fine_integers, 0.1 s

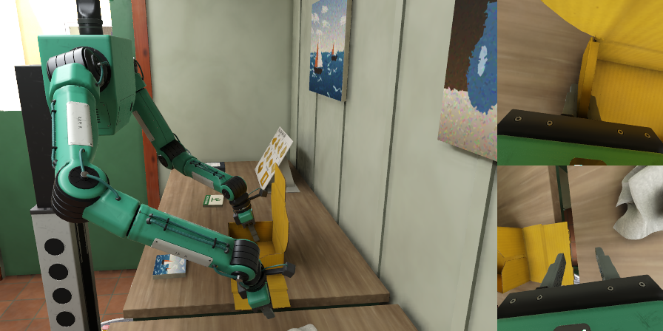R 556 -495 56, 33 41 -85, 7 -91 -42, 50. L 576 -42 21, 37 0 -93, -1 -100 0, 9. Base. Camera 434 -1350 668, 9 96 -27, 100 -9 -1
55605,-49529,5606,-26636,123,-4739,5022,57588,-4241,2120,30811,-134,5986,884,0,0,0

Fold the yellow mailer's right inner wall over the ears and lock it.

55706,-49422,5658,-26644,123,-4732,5022,57528,-4225,1728,30812,-131,6035,0,6,-1,3
